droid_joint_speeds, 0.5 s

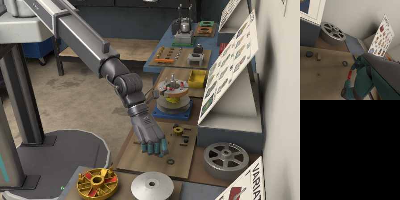R joints 50 72 247 -10 -32 15, 568 -627 21, 3 -4 -100, 52 -85 5, 14, tips 17 23 104, 17 72 105, 7 33 74, -8 29 68, -17 31 59. Torso joints 702. Base. Camera 573 -1400 660, -2 87 -50, 100 0 -4

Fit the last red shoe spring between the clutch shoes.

[-0.18, 0.07, -0.182, -0.72, -0.37, 1.22, 0.99, 0.000, 0.000, 0.000, 0.000, 0.000, 0.000, 0.000, 0.000, -0.003, 0.000, 0.000, -0.005, 0.000, 0.000, -0.002, 0.000, 0.000, 0.000, 0.000]
